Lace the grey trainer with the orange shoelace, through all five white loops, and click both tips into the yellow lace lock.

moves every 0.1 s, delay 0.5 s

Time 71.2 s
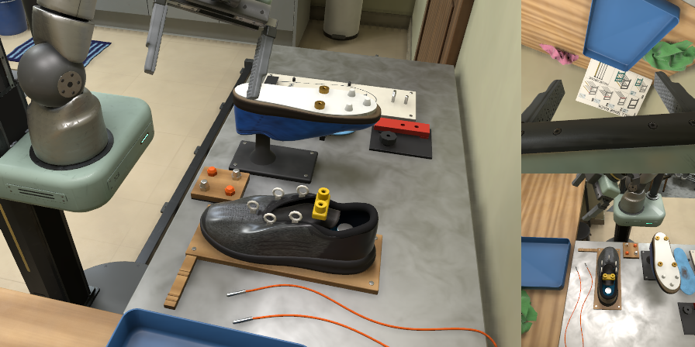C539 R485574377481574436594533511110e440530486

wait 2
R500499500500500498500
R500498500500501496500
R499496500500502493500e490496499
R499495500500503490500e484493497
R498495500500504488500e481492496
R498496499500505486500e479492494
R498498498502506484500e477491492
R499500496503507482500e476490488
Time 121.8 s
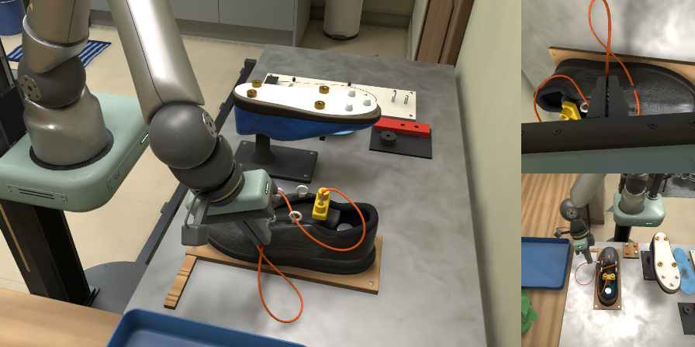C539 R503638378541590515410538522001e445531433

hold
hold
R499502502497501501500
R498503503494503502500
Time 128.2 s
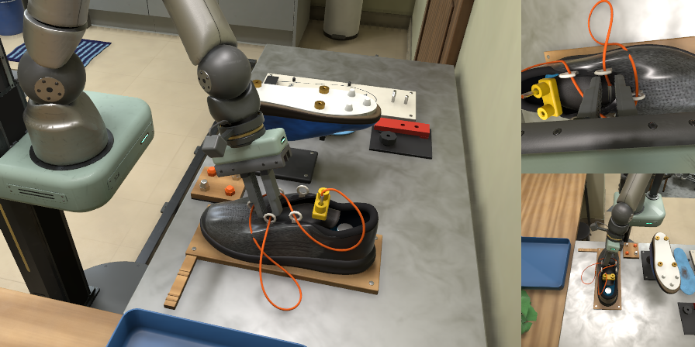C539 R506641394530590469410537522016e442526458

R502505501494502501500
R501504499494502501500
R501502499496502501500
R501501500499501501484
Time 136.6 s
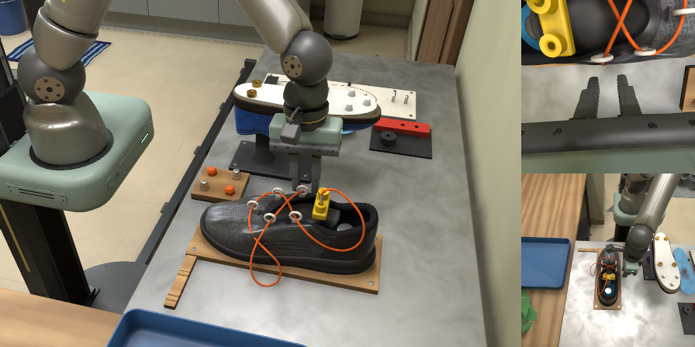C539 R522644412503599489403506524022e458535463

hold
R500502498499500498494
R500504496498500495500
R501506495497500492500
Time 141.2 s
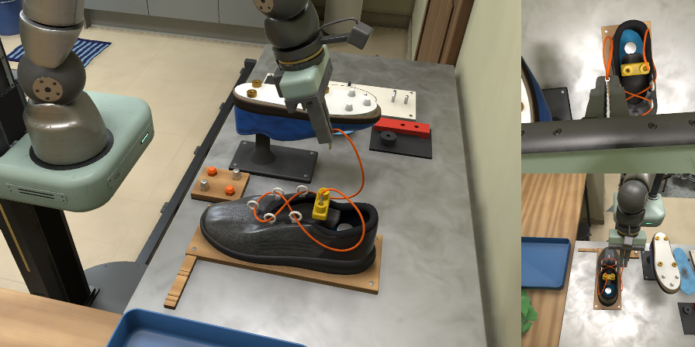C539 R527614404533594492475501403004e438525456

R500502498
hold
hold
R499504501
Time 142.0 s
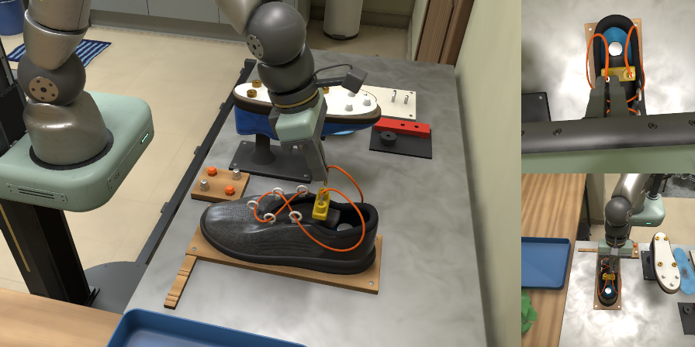C539 R526624397533594492476500403004e444527453

R500508500
R500509500
R500509500
R500508500
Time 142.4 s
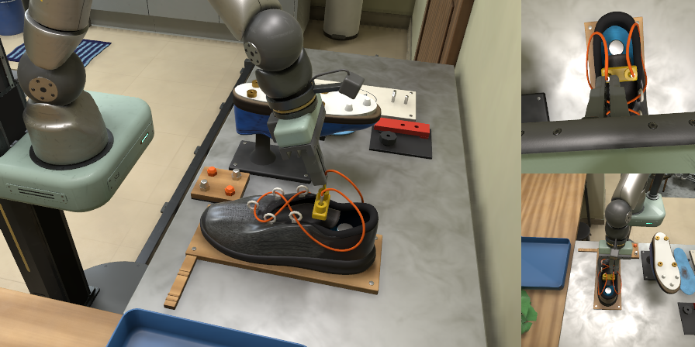C539 R525627397534594492476500403004e445528453

hold
hold
hold
hold
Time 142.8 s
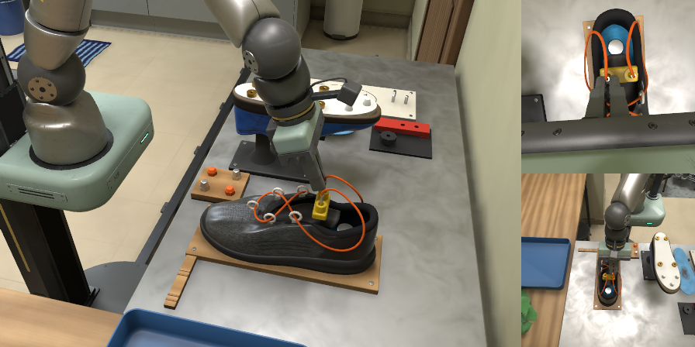C539 R525629397534594492476500403004e446528452

R500503500
R500502500
R500500500
R500499500
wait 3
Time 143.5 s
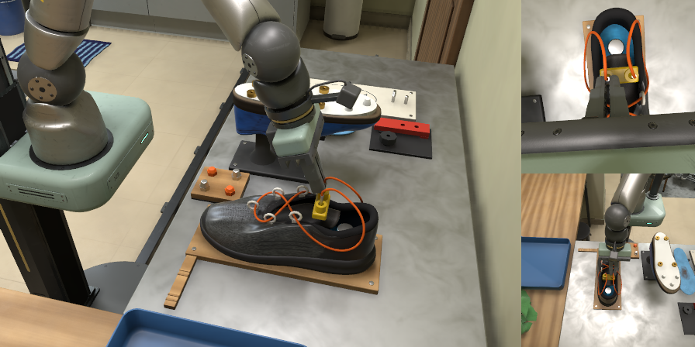C539 R525630397534593492476500403004e446528452

R500499500500500500510
hold
hold
hold
R498497501
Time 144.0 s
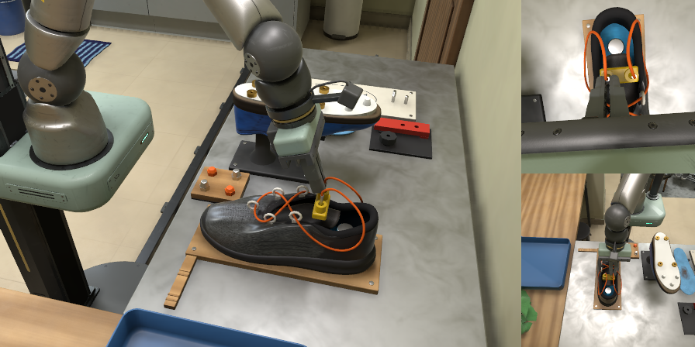C539 R525630397534594492476500403004e446528452

R494492502
R489485503
R485478504
R481471504500500499540
R479464505499500497540
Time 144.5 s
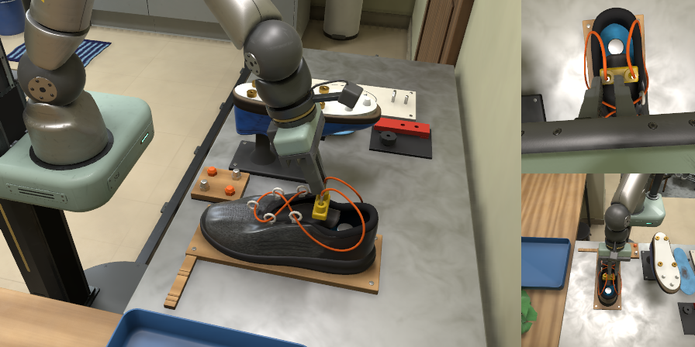C539 R525630397534594492476500403014e446528452

R478462505499500496532
R480465505499500496500
R485472503499500497500
R490481503500500498500
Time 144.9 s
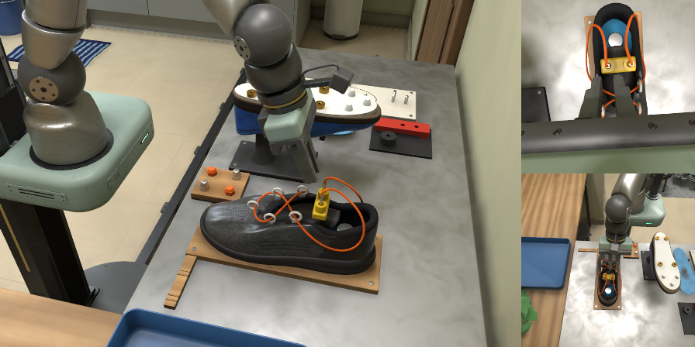C539 R521623398534594492476500403014e439525453

R494490502500500499500
R498496501
R500499500
hold
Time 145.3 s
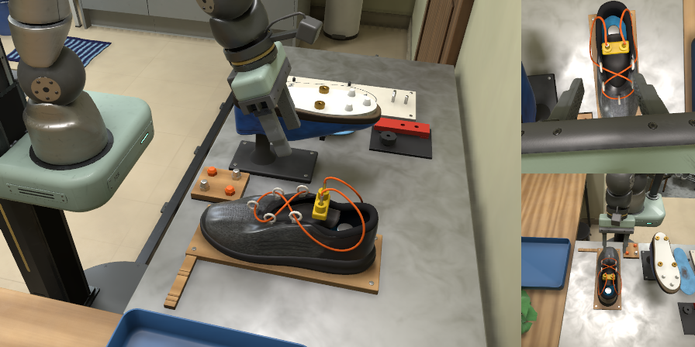C539 R513609400538592491476500403060e419520453

hold
hold
hold
hold
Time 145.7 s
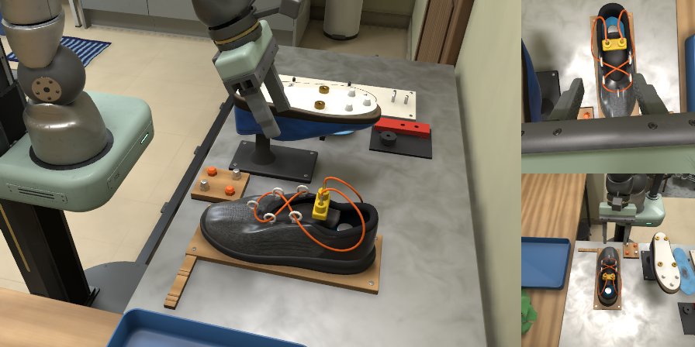C539 R509602401541591490476500403060e412519452

hold
hold
hold
hold
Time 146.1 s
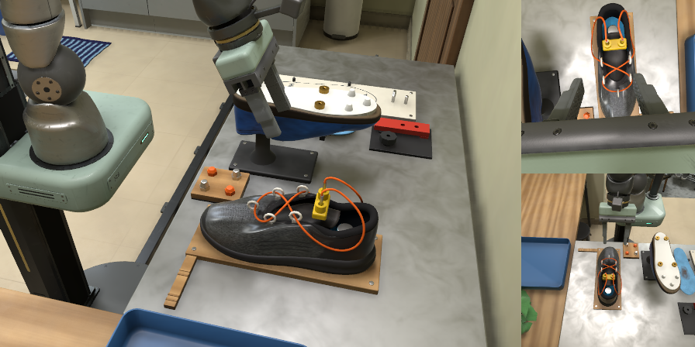C539 R509602401541591490476500403060e412519452

hold
hold
hold
hold
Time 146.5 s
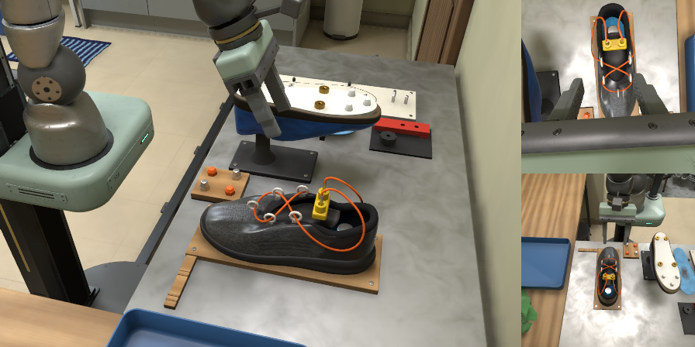C539 R509602401541591490476500403060e412519452

done
